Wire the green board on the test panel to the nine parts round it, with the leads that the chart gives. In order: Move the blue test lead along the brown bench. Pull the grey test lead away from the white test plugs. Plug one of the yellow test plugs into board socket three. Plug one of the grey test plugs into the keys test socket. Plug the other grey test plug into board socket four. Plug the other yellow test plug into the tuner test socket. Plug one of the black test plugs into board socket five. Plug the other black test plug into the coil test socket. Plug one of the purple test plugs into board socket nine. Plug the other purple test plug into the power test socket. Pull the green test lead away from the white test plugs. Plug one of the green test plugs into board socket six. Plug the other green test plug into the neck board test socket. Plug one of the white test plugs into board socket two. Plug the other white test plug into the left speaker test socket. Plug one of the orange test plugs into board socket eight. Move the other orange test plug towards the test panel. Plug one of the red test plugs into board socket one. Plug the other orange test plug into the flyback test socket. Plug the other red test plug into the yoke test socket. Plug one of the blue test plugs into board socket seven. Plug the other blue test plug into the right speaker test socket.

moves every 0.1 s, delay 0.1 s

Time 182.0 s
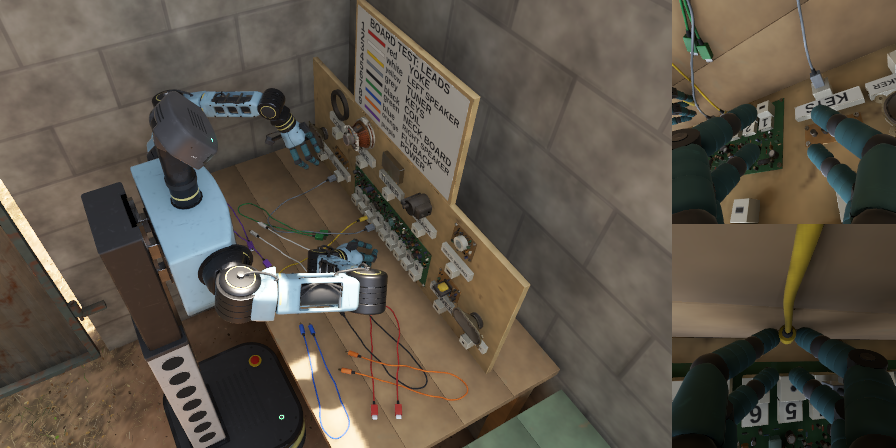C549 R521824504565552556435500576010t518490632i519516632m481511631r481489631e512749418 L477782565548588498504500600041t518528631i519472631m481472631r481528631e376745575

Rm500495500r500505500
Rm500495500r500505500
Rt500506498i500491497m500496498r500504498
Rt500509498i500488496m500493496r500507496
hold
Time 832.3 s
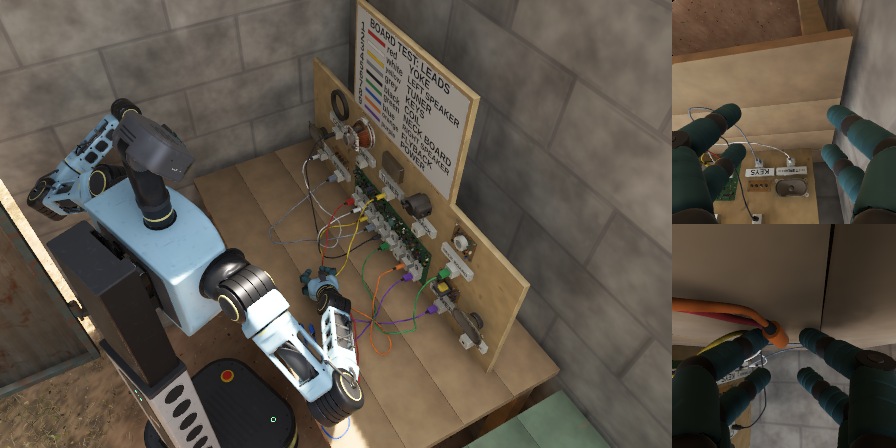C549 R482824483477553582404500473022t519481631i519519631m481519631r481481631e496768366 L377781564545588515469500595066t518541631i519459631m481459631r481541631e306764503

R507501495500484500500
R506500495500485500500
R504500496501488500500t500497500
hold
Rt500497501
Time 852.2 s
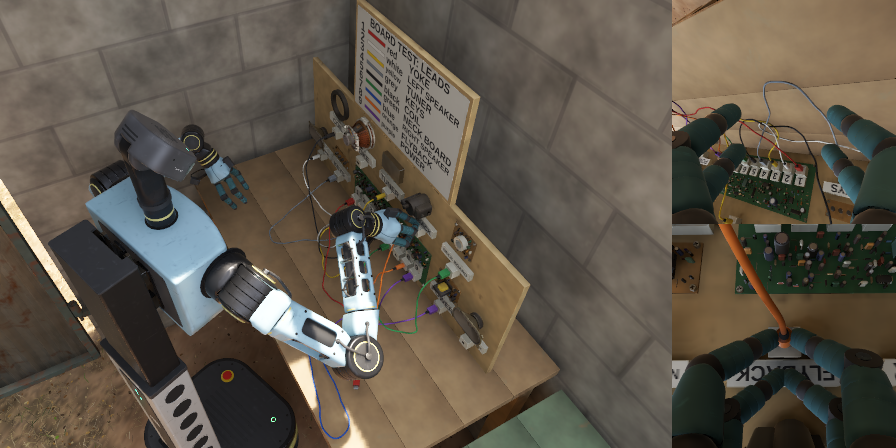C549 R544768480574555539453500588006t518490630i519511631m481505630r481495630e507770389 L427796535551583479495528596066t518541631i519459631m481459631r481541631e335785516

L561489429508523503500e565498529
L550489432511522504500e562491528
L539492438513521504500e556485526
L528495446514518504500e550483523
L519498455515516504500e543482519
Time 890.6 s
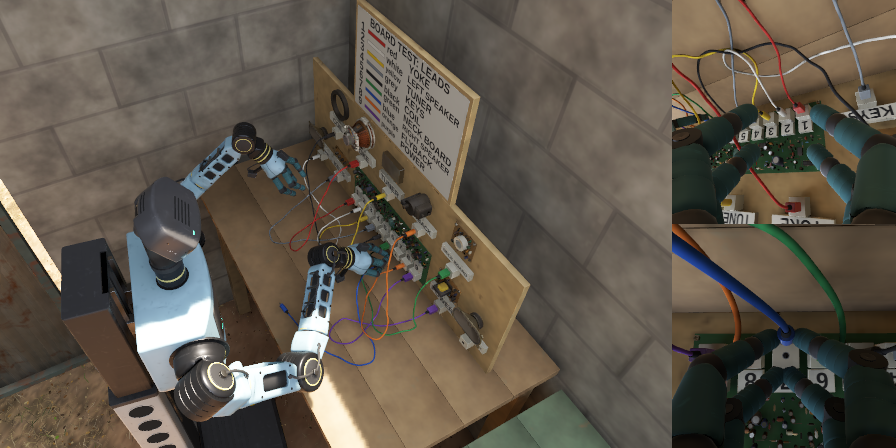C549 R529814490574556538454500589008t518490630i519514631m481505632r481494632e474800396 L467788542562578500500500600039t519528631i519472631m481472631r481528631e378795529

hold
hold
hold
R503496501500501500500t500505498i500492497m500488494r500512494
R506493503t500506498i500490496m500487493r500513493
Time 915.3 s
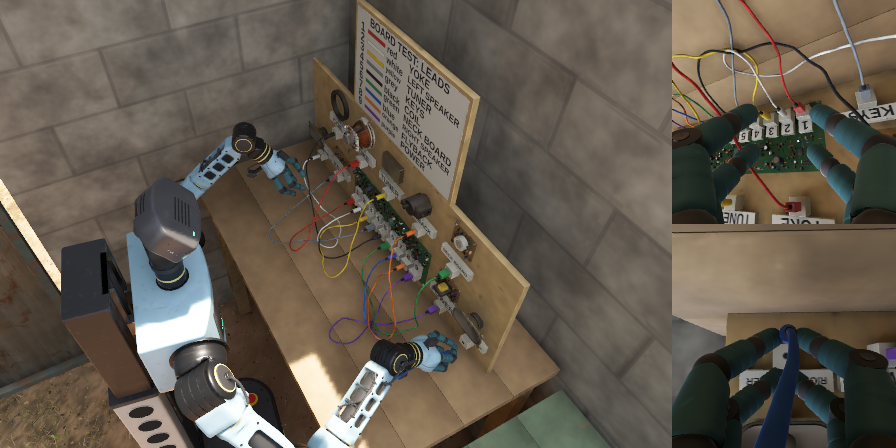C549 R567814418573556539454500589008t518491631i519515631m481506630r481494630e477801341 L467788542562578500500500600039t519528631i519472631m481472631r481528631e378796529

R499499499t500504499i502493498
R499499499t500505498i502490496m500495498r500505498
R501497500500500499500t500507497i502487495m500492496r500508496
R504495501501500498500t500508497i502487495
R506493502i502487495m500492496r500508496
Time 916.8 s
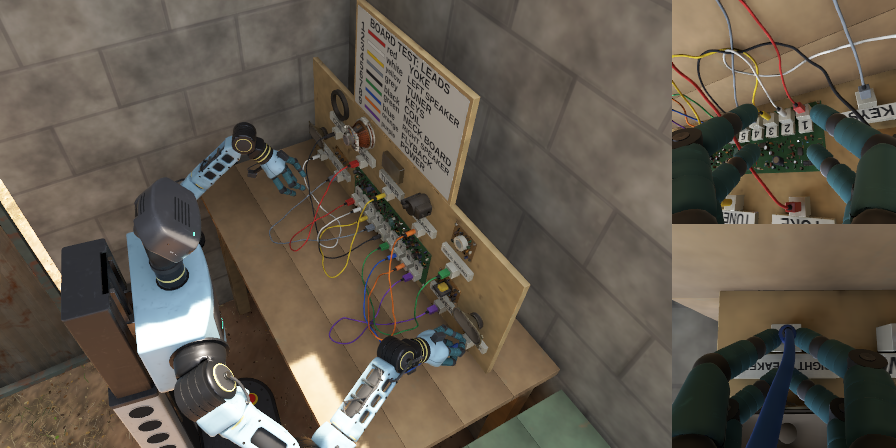C549 R572810421576551541453500588008t518491631i519515631m481506630r481494630e479801344 L467788542562578500500500600039t519528631i519472631m481472631r481528631e378796529

R499500499i502487495
Ri502487495
R501500500i502487495
R502501500i502487495
R503501501i502487495
R503500501i502487495
R502499501i502487495
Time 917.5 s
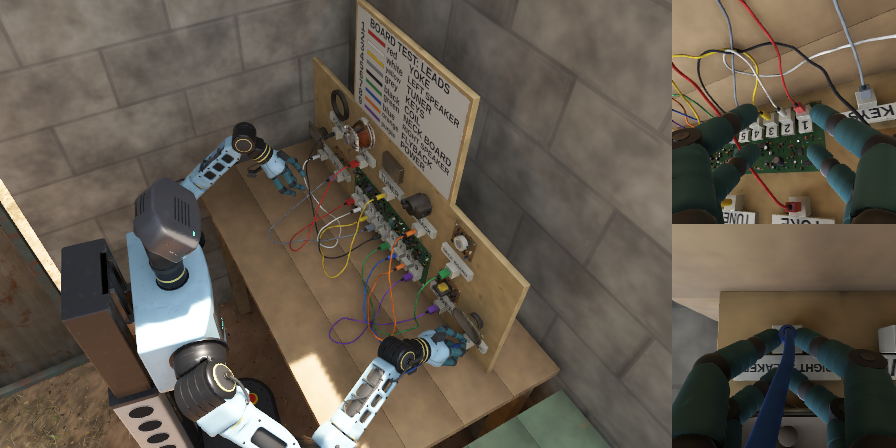C549 R572811421576551540453500588008t518491631i519515631m481506630r481494630e479801344 L467788542562578500500500600039t519528631i519472631m481472631r481528631e378795529

R502499501i502487495
Ri502487495
Ri502487495
Ri502487495
Ri502488495
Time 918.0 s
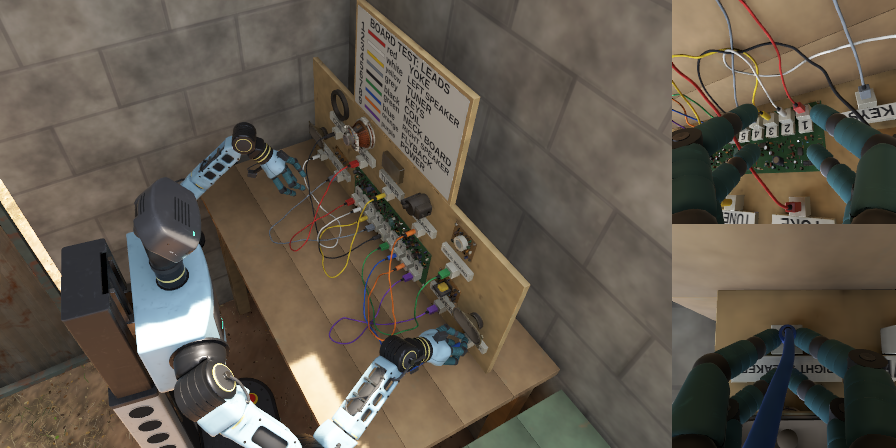C549 R573811421576551541453500588007t518491631i519514631m481506630r481494630e480801345 L467788542562578500500500600039t519528631i519472631m481472631r481528631e378795529

Rt501505498i500493498m500491496r500509496
Rt501506497i500491497m500488495r500512495
Rt500508496i500489495m500486493r500514493
Rt500510495i500486493m500483491r500517491
Rt500511495i500484492m500481490r500519490
Rt500512494i500483491m500480489r500520489
Rt500508496i500488494m500485492r500515492
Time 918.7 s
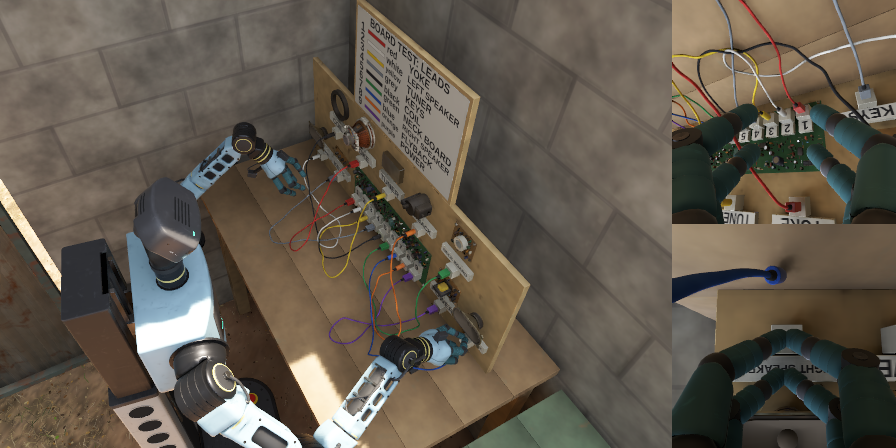C549 R573811421576551541453500588000t518496630i519508629m481506630r481494630e480801345 L467788542562578500500500600039t519528631i519472631m481472631r481528631e378795529

Rt500501500i500498499m500496498r500504498
Rt500499500i500501500m500498499r500502499
Rt500499500i500501500m500499499r500502499
Rr500502499
Rt500501499i500499499m500497498r500503498
Rt500507497i500490495m500488494r500511494
Rt500512494i500482491m500481489r500519489
R499499499t500510495i500484492m500482490r500517490
R496498498499500502500t500498499i500496497m500496496r500504496
R493495496498500504500t500481502i500514502m500516501r500484501
R487492493496500508500t500474502i500524502m500527502r500473502
R482488489494500512500t500476502i500523503
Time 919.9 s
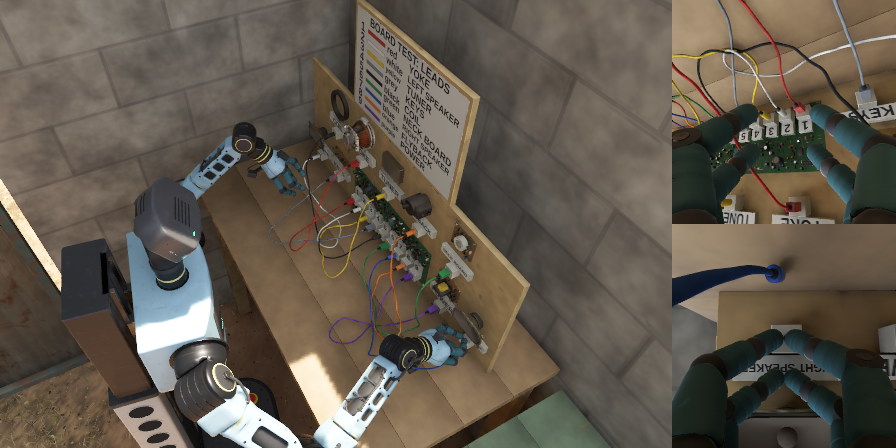C549 R572810421575553540453500588009t518487630i519512629m481511629r481489629e480800345 L467788542562578500500500600039t519528631i519472631m481472631r481528631e378795529

R476485487491500516500t500487500
R471483484489500519500m500507500r500493500
R469481483488500521500t500499500i500502500m500502500r500498500
R467481482488500522500
R467481482488500523500t500501500m500499500r500501500
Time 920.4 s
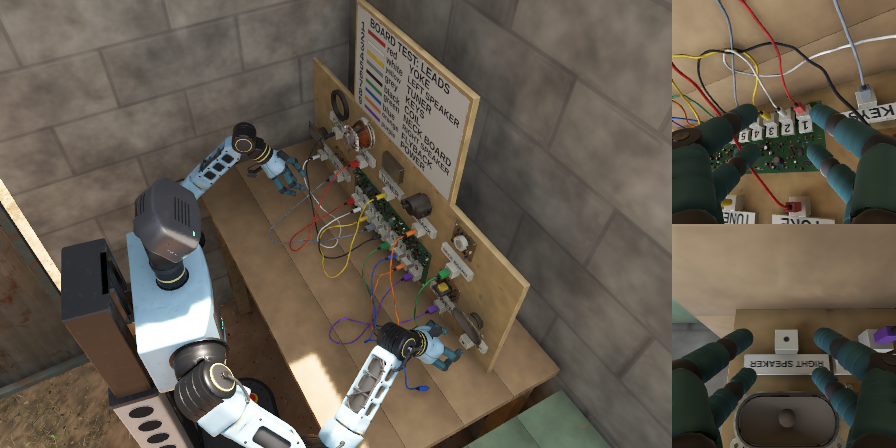C549 R562805416561573532453500588046t518469631i519531631m481532631r481468631e484795343 L467788542562578500500500600039t519528631i519472631m481472631r481528631e378796529

R468482482488500522500
R471483484489499521500
R475486486491499518500
R480489489493500514500i500499500m500499500r500501500
R486492492495500510500
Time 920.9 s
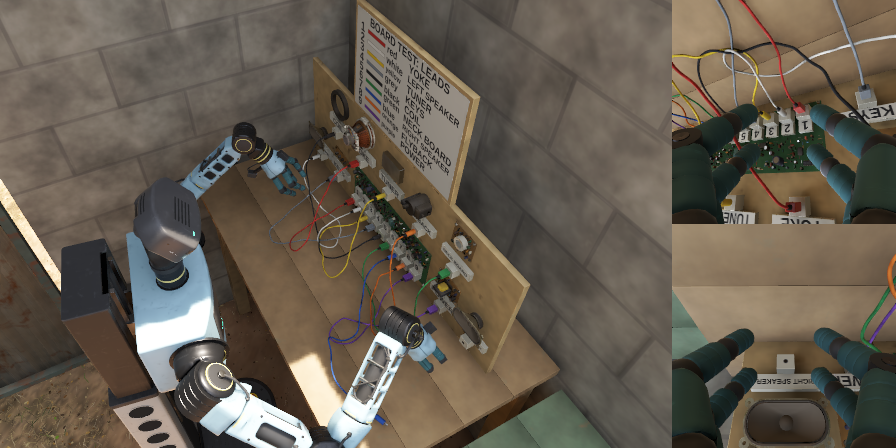C549 R552800410541589522453500588045t518469631i519531631m481531631r481469631e489789345 L467788542562578500500500600039t519528631i519472631m481472631r481528631e378796529

hold
hold
hold
hold
hold
Re502491493
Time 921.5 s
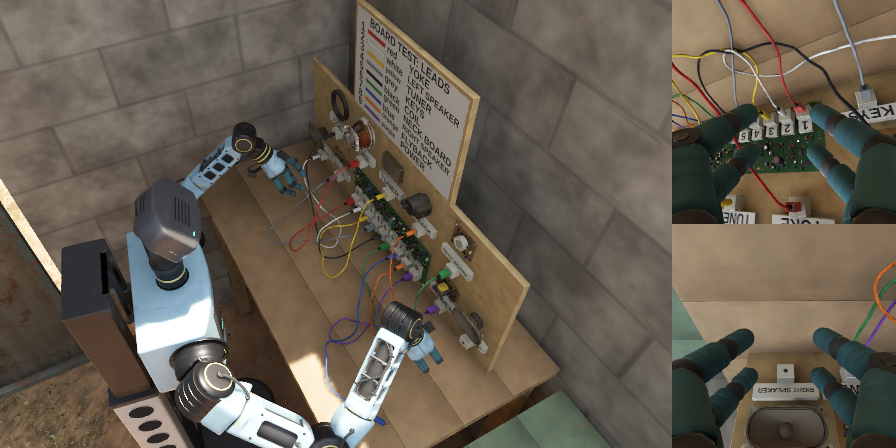C549 R548798408533593518453500588045t518469631i519530631m481531631r481469631e490787346 L467788542562578500500500600039t519528631i519472631m481472631r481528631e378796529

Re505477482
Re507464474
Re507456472
R499500498e505453473
Re503453477
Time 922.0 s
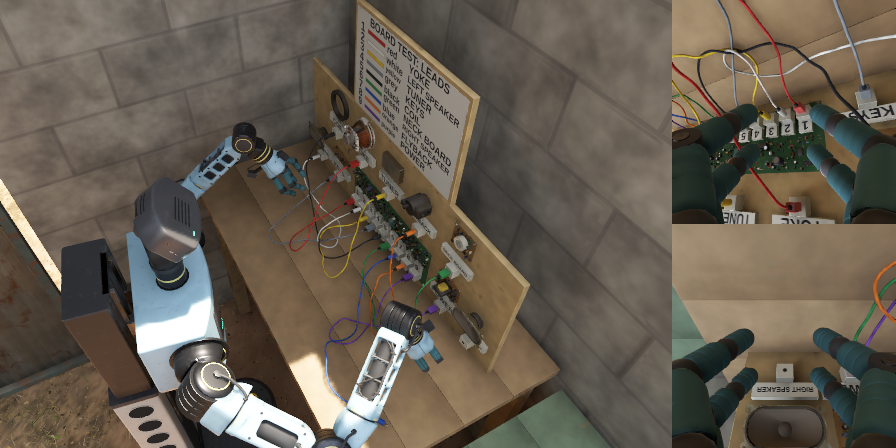C549 R548798408533593517453501588045t518470631i519530631m481530631r481470631e492778340 L467788542562578500500500600039t519528631i519472631m481472631r481528631e378796529

Re501453480
Re500455485
Re500454489
Re498455493 Le501499501
Re497455495
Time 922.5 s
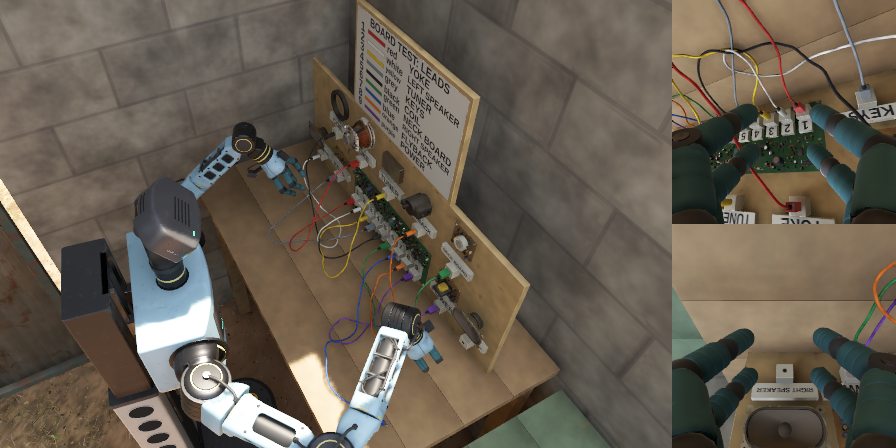C549 R548798408533593517453501588045t518470631i519530631m481530631r481470631e493760333 L467788542562578500500500600039t519528631i519472631m481472631r481528631e378795529

Re497459499
hold
hold
hold
hold
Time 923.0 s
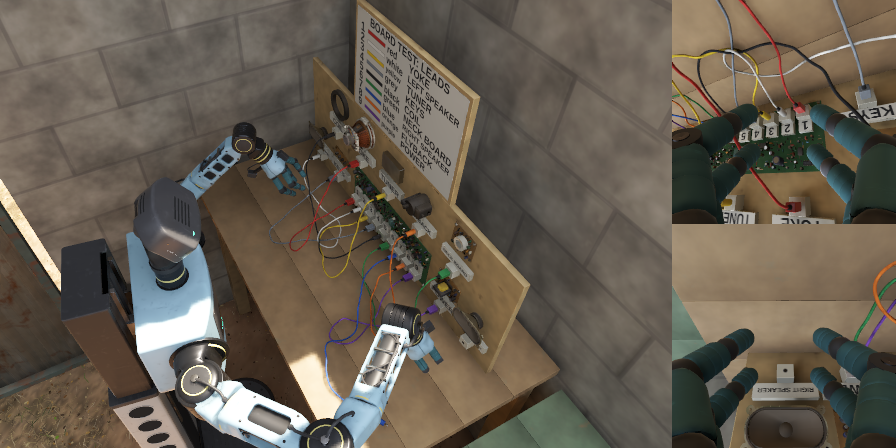C549 R548798408533593518453500588045t518470631i519530631m481530631r481470631e492746331 L467788542562578500500500600039t519528631i519472631m481472631r481528631e378796529

hold
hold
R497499497500502500500
R494499496500504500500
R490498492500509500500
R485498490500513500500
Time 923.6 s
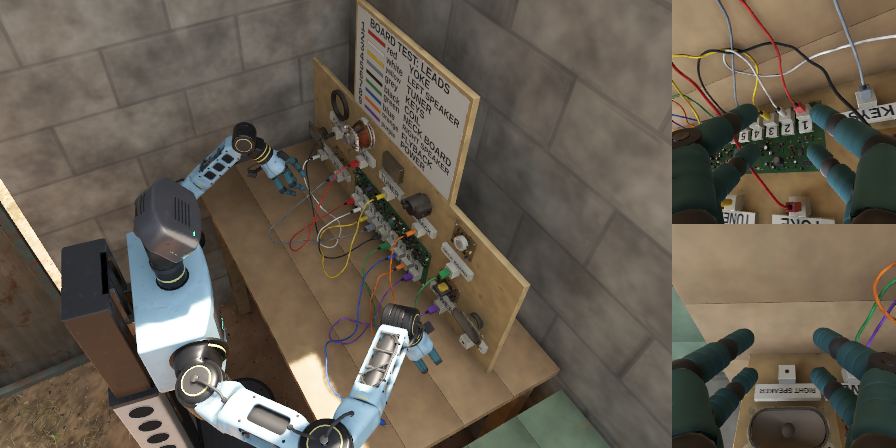C549 R548798408533593517454500589045t518470631i519530631m481530631r481470631e492746331 L467788542562578500500500600039t519528631i519472631m481472631r481528631e378796529

R480497486500518501500
R476497483499521501500
R473496482499523501500
R472496481499524501500
R471498481500524502500e493495491
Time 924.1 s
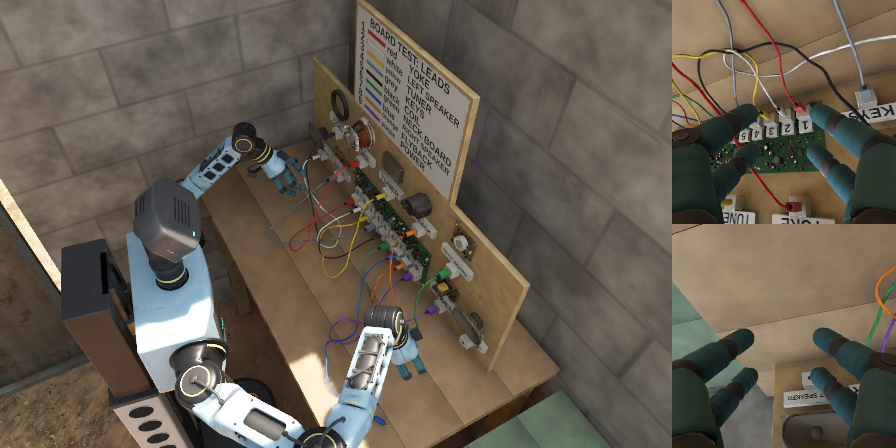C549 R539797402536593508478500598045t518470631i519530631m481530631r481470631e489745327 L467788542562578500500500600039t519528631i519472631m481472631r481528631e378796529

R471501480500525502500
R470505480500525502500
R470508480500525502500
R470513480500525502500
R470516480500525502500
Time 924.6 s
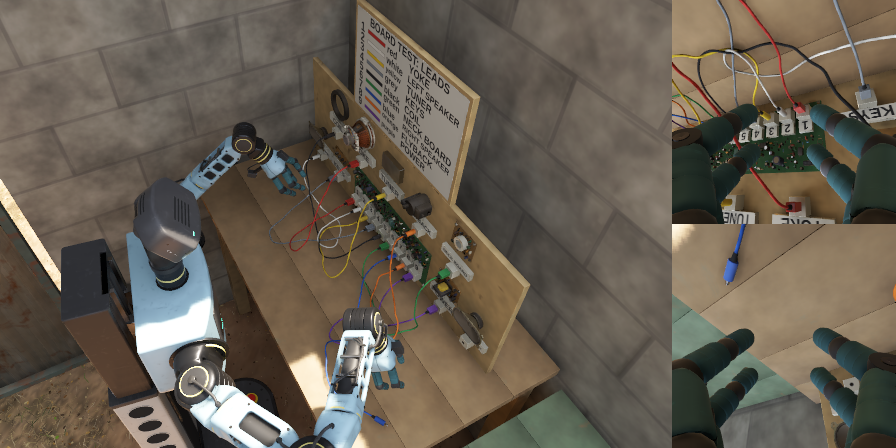C549 R529798395535594498508499600045t518470631i519530631m481530631r481470631e486745323 L467788542562578500500500600039t519528631i519472631m481472631r481528631e378795529

R470518480500525502500
R470518481500524502500
R472516482500522502500
R476514485500519501500
R481511488500515501500
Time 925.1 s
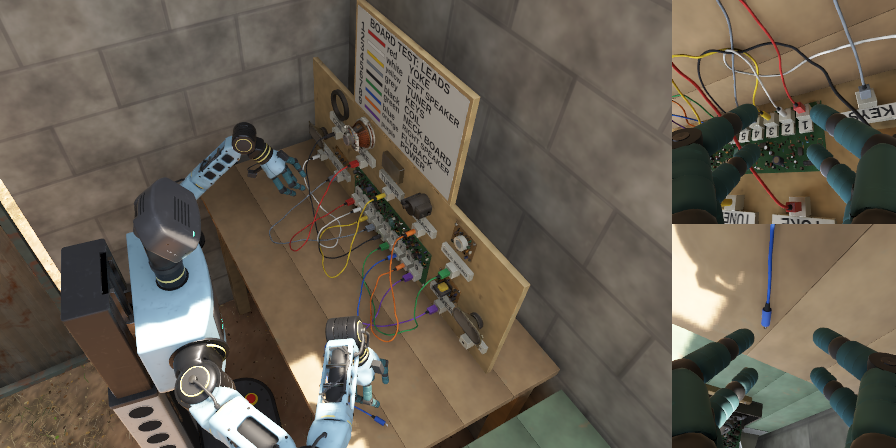C549 R517805387530594486542499591045t518470631i519530631m481530631r481470631e484747320 L467788542562578500500500600039t519528631i519472631m481472631r481528631e378795529

R487508491500511501500
hold
R495502497
hold
hold
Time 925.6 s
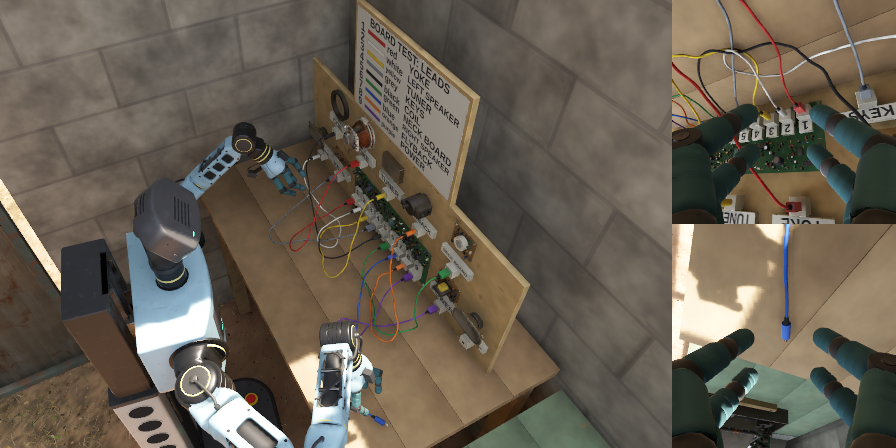C549 R513807384528595483553500585045t518470631i519530631m481530631r481470631e483749319 L467788542562578500500500600039t519528631i519472631m481472631r481528631e378795529

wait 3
R501501499499500498500t500506500i500494500m500494500r500506500
R502502498497500496500t500502500i500498500m500498500r500502500
R504506497495501492500t500506499i500490498m500490498r500510498
R506509496492501488500t500505500i500495500m500495500r500505500e509498511
R507513495490501483500i500495500m500495500r500505500
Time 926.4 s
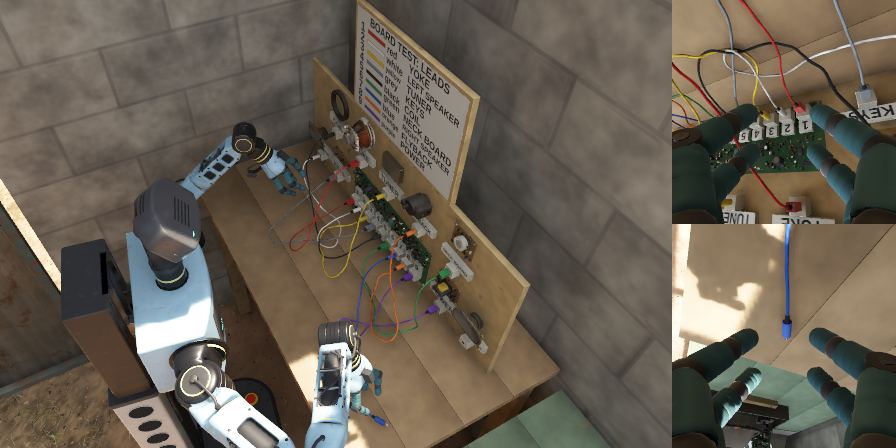C549 R513808384531593480553500585037t518473631i519526631m481527631r481473631e484749319 L467788542562578500500500600039t519528631i519472631m481472631r481528631e378795529

R509515494488501480500t500504501i500496501m500497501r500504501
R510516495487501479500t500501500i500498500m500498500r500502500
R510517495486501478500t500508498i500489497m500489497r500511497
R510518495486500478500t500501500i500499500m500499500r500501500
R510518494486500478500t500506499i500492498m500492498r500508498
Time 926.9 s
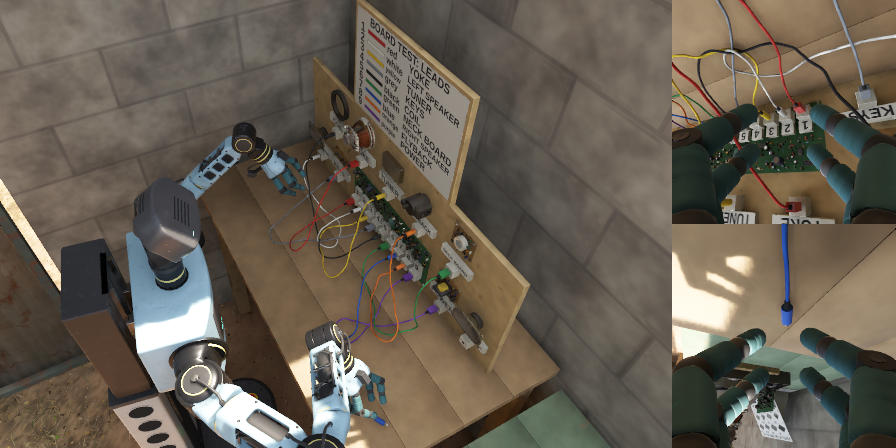C549 R517814381551579466555501584023t518480631i519519631m481520631r481481631e489750326 L467788542562578500500500600039t519528631i519472631m481472631r481528631e378795529

R509519494488500480500t500499501i500503501m500503501r500497501
R508519495490500482500i500503501
R507518496492500487500
R505516496495500491500m500502501
R503513497t500499500e504506511
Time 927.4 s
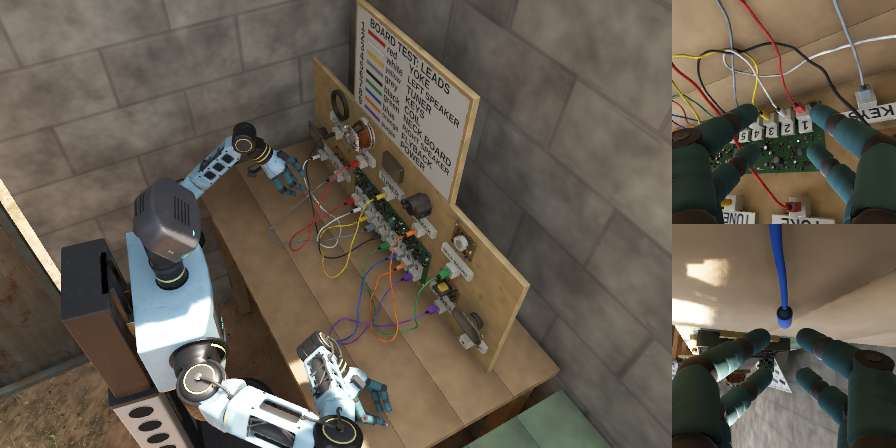C549 R522821379568557455555500583020t518482631i519518631m481518630r481482631e495756337 L467788542562578500500500600039t519528631i519472631m481472631r481528631e378795529

R501509498499500498500
hold
R500502499
hold
hold
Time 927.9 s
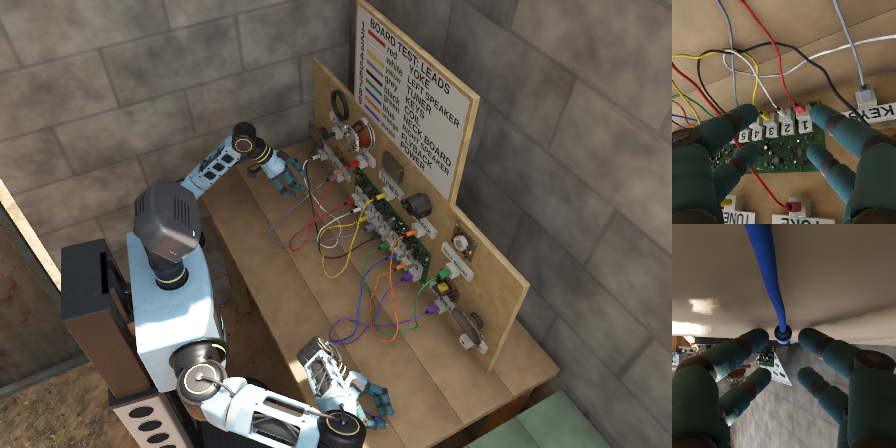C549 R523824379571553453555500583022t518481631i519519631m481519631r481481631e496757339 L467788542562578500500500600039t519528631i519472631m481472631r481528631e378795529

hold
R499501499t500505500i500495500m500495500r500504500
R499502499
Rt500505500m500495500r500504500
Rt500505500i500494500m500495500r500504500
Rt500505500m500495500r500504501
Rt500505500i500494499m500495500r500504500
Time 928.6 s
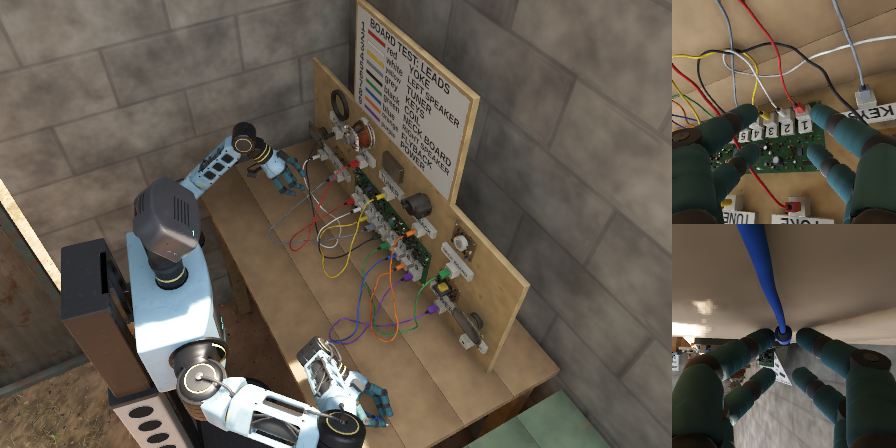C549 R523824379571553453555500583014t518487631i519517632m481514631r481485631e496757339 L467788543562578500500500600039t519528631i519472631m481472631r481528631e378795529

Rt500505500i500492499m500495500r500505500
Rt500501500i500497499m500495500r500505500
Rt500499500m500495500r500505500
Rm500496500r500505500
Rt500504499i500493498m500497499r500502499
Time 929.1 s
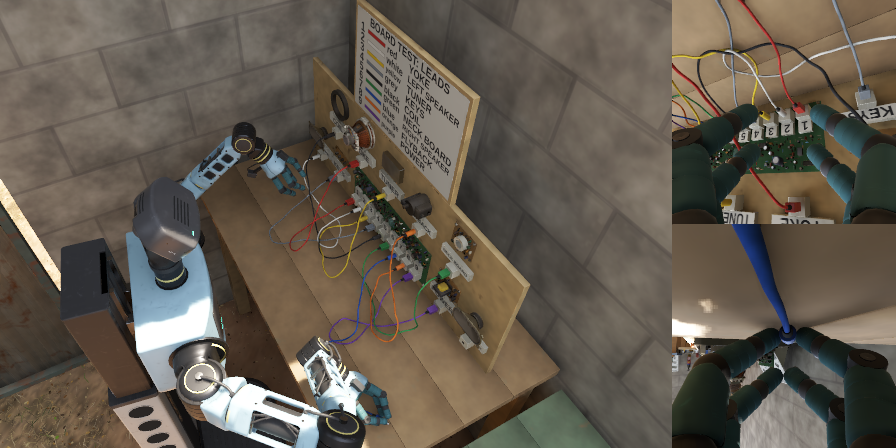C549 R523824379571553453555499583011t518490632i519517632m481507631r481492631e496757339 L467788543562578500500500600039t519528631i519472631m481472631r481528631e378795529

Rt500508497i500488496m500493496r500507496
Rm500492496
hold
R499501497i500487496r500507497
R499499497
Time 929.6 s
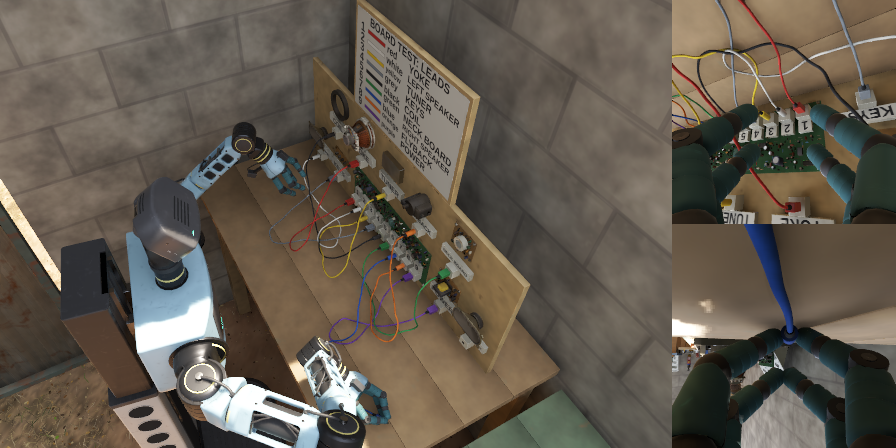C549 R523824379571553453555499583008t518492631i519517632m481505631r481493630e496757339 L467788543562578500500500600039t519528631i519472631m481472631r481528631e378795529

R500497498
R501494499500499501500
R503490500500498501500t500504498i500489496m500494497r500505497
R503486501501496501500t500503499i500492497m500497498r500503499
R505484501501495501500
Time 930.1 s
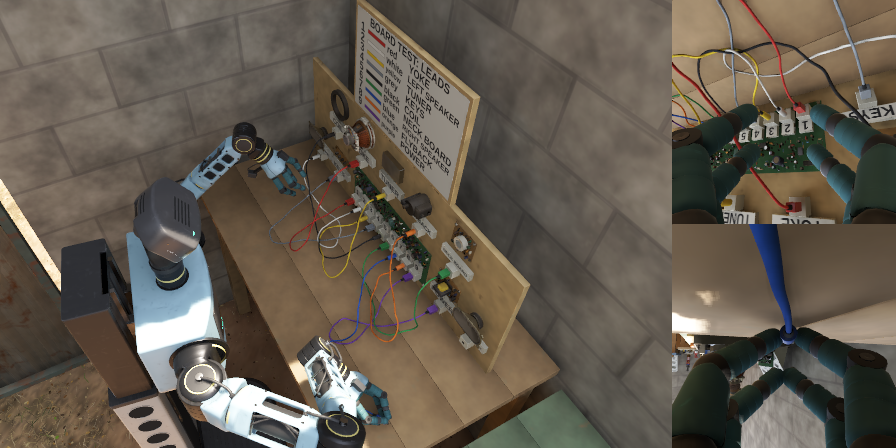C549 R523823379571553453555500584008t518492631i519515632m481505631r481493630e496757338 L467788542562578500500500600039t519528631i519472631m481472631r481528631e378795529

R505483501501495502500t500504499
R504486501501496502500i500492497
R503489500
R502493500500498500500
hold
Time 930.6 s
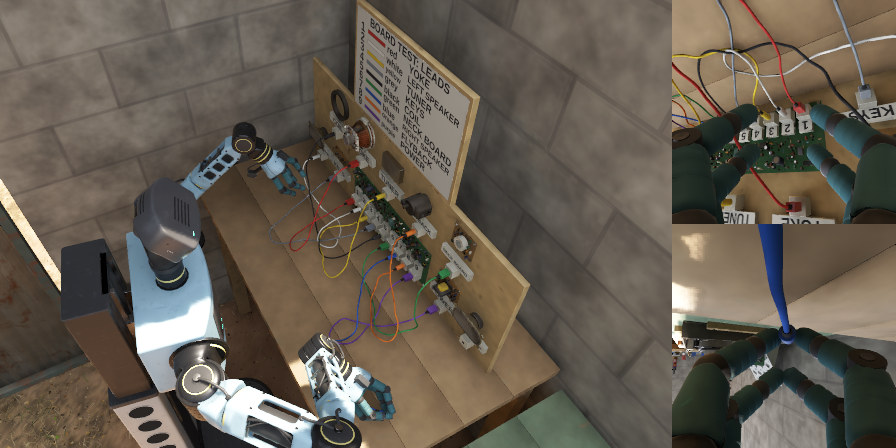C549 R525817379572556458550500587008t518491632i519515632m481506630r481493631e494753334 L467788542562578500500500600039t519528631i519472631m481472631r481528631e378795529

hold
hold
R499500499
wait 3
R501499500501498500500
R503498502501496500500
R508495506500491500500
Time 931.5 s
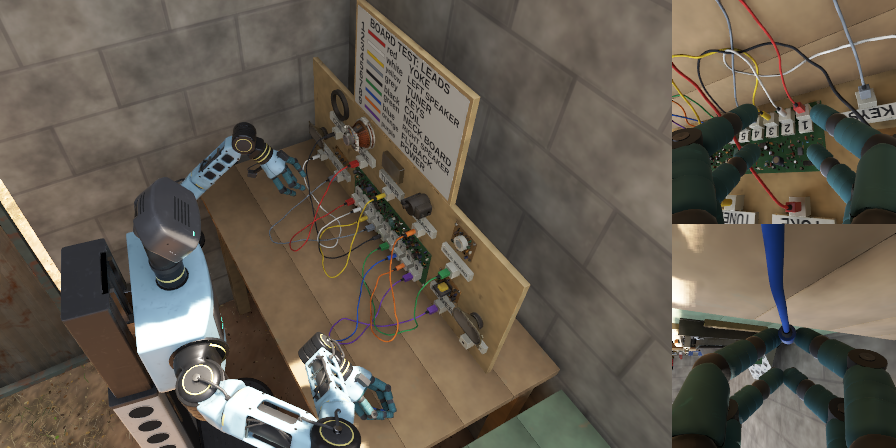C549 R525817380573555459549500587008t518491632i519515632m481506630r481493631e494752334 L467788542562578500500500600039t519528631i519472631m481472631r481528631e378795529

R512493510500487500500
R517491514500482500500
R520489517501479500500
R521488518501476500500e486497477
R522488519501475500500e485501476
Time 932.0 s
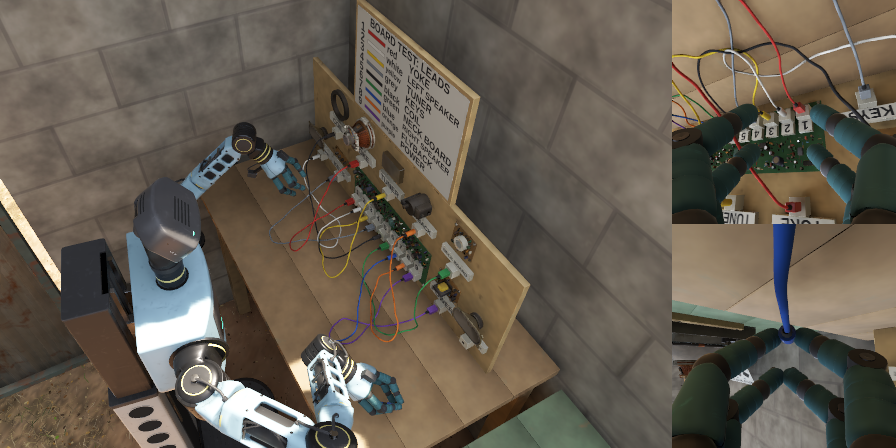C549 R530815383578556470535500593008t518491632i519515632m481506630r481493631e492750330 L467788542562578500500500600039t519528631i519472631m481472631r481528631e378795529

R523489521500474500500t500506498i500491497m500495498r500505498e485505477
R525490523500474500500i500490497m500494498r500506498e487505481
R527493527500474499500t500507497i500489496m500493497r500507497e492502489
R529495530501474499500
R530497533501474499500
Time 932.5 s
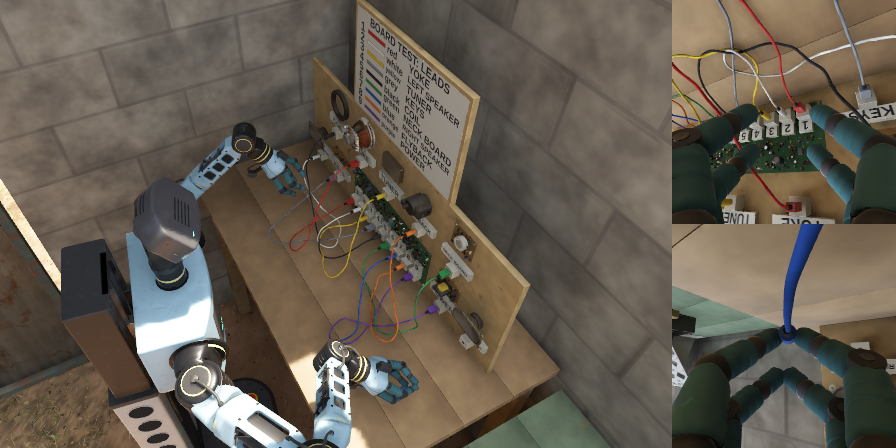C549 R540811393582557500500500600008t518491631i519515632m481506631r481493631e487751323 L467788542562578500500500600039t519528631i519472631m481472631r481528631e378796529

R531499534501474500500
R532500534501476500500
R533502532501479500500
R533505530501483500500
R533507528501486500500e514498523
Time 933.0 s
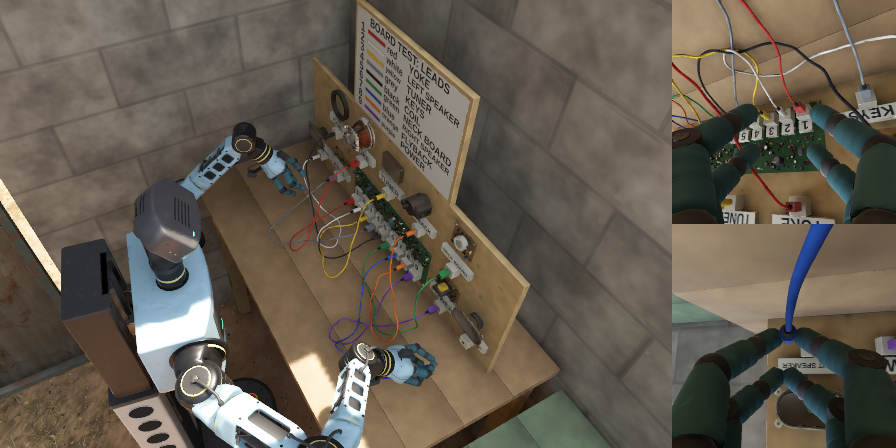C549 R553811407578556526468500595008t518492631i519515632m481506630r481493630e489750325 L467788542562578500500500600039t519528631i519472631m481472631r481528631e378796529

R531508525501489499500
R527508521500492499500
R520507516500495500500
R514505511500497500500
R508502506
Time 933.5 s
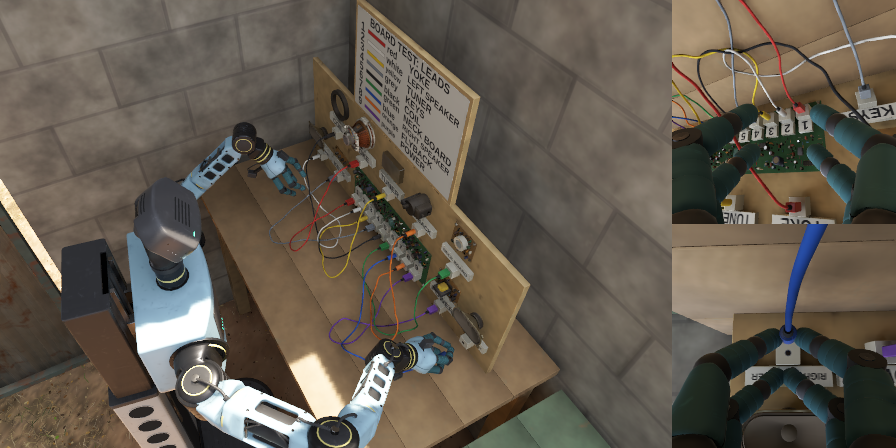C549 R565814417574556537455500589008t518492631i519515632m481506630r481493630e494750334 L467788542562578500500500600039t519528631i519472631m481472631r481528631e378796529

hold
Rt500504498i500491497m500495498r500504498
Rt500504499i500492497m500496499r500503499
hold
hold
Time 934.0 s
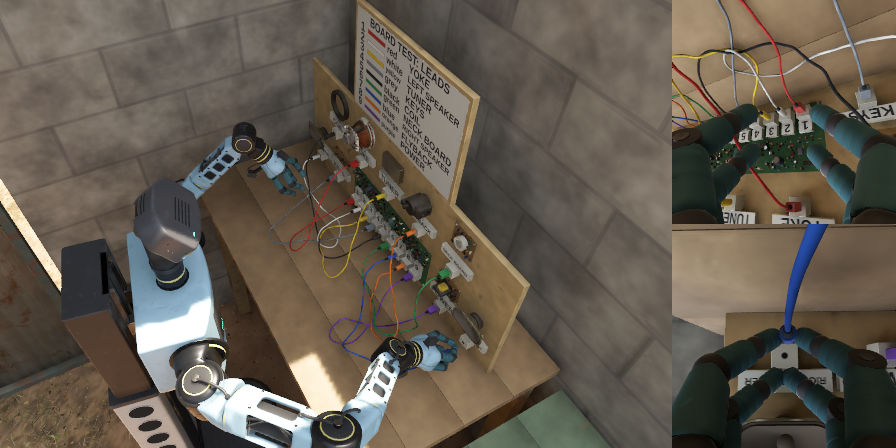C549 R567814419573556538454500589008t518491631i519515632m481506631r481493631e495750336 L467788542562578500500500600039t519528631i519472631m481472631r481528631e378796529

Rm500496498
hold
R501498499t500507497i500488495m500492496r500508496
R503496500501500499500t500508497i500487495m500491496r500509496
R505494501501501499500
R506493502501502499500i500487495m500491496
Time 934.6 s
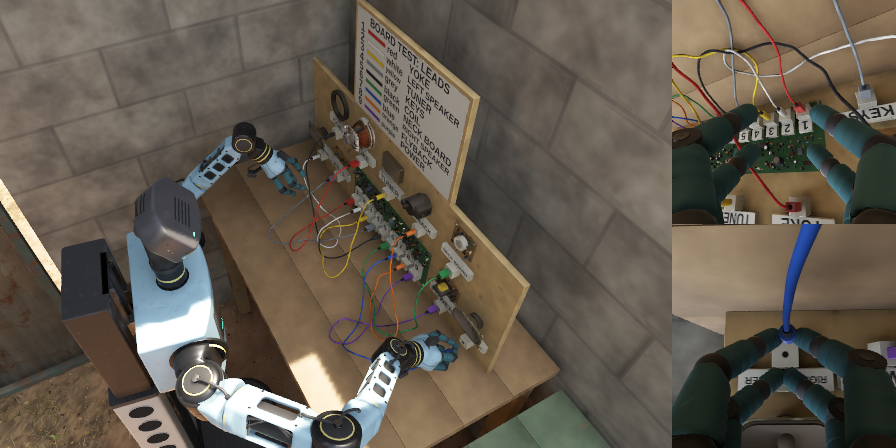C549 R567814419574556539454500589008t518491632i519515632m481505630r481493630e495750336 L467788542562578500500500600039t519528631i519472631m481472631r481528631e378796529

R507492502501502498500r500509496
R508492503501502498500
R508493503
R507495503
R506497502
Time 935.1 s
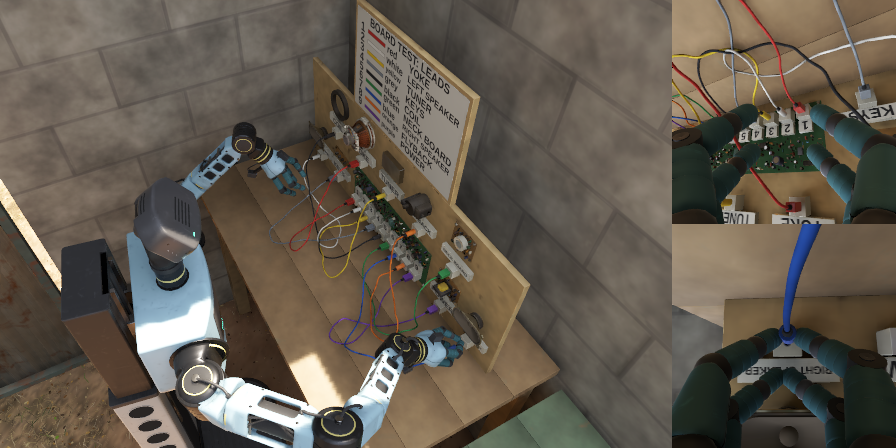C549 R571811420575554537456499590008t518491632i519515632m481505630r481493630e495750338 L467788542562578500500500600039t519528631i519472631m481472631r481528631e378796529

R503498501
hold
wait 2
R501499500
R502499500
R503499501
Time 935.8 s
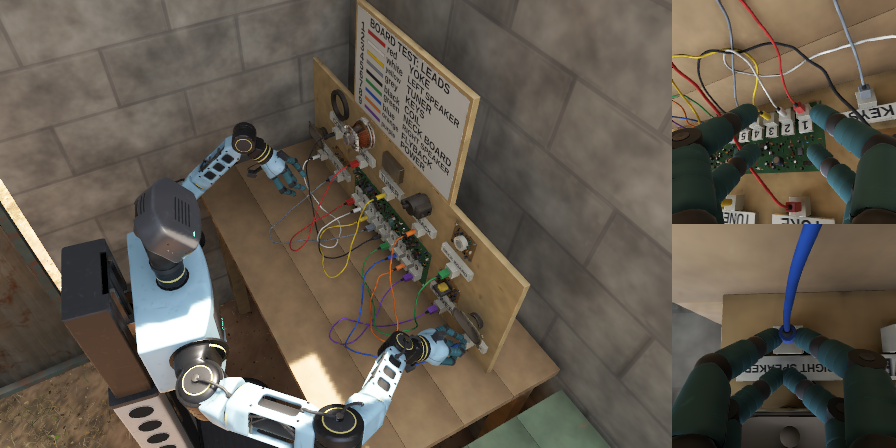C549 R572811420576554537456499590008t518491632i519515632m481505630r481493630e496750339 L467788542562578500500500600039t519528631i519472631m481472631r481528631e378796529

hold
R502499501
R502500500
hold
hold
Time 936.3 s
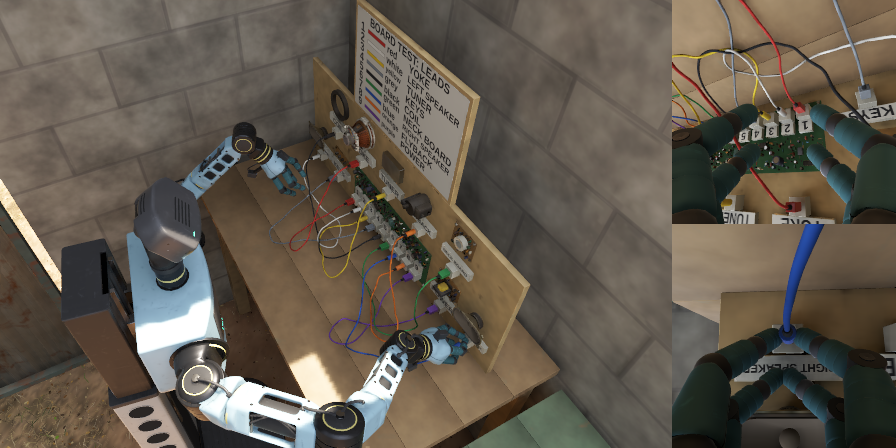C549 R573811421576554537456499590008t518491632i519515632m481505630r481493630e496750340 L467788542562578500500500600039t519528631i519472631m481472631r481528631e378796529

hold
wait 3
R500499500
hold
hold
hold
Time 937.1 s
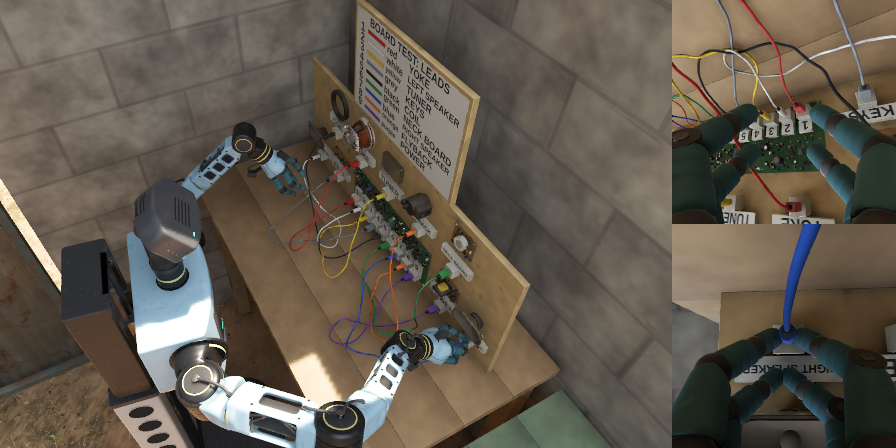C549 R574811421576554537456499590008t518491632i519515632m481505630r481493630e496750340 L467788542562578500500500600039t519528631i519472631m481472631r481528631e378796529

hold
R500499500
hold
hold
R500500500
hold
